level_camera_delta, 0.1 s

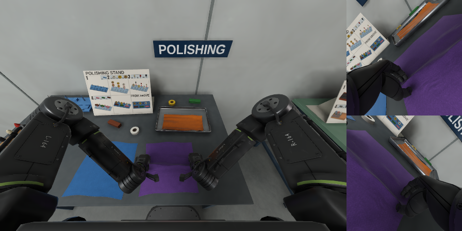R 93 612 212, 0 100 2, -5 -2 100, 23, tips 13 22 103, 17 57 104, 4 60 105, -11 57 102, -23 59 92. L -131 613 205, 0 100 1, 4 1 -100, 21, tips 13 -26 103, 18 -57 105, 3 -60 104, -11 -58 102, -24 -59 92. Base. Head 0 48. Camera 624, 0 74 67, 100 0 0

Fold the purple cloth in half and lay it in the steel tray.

R500501501501500500492t500507499i500498500m500498500r500497500l500498500 L500502500500500500492t500496499i500502499m500504500r500504500l500503500 B500500500
